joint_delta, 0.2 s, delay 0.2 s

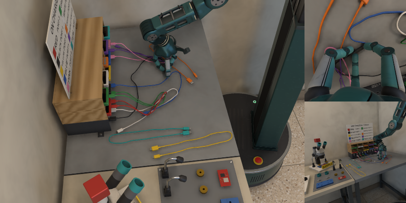R joints -18 19 52 -14 -105 -29, 392 89 16, 0 9 -100, 69 72 6, 25, tips 0 -14 152, 29 17 152, -12 7 152. Torso joints 804. Base. Camera 245 1081 1058, 13 -61 -78, -99 -14 -6

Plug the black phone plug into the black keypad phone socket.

R501506480500513504496t500499500i494497500m500500500 B500500500
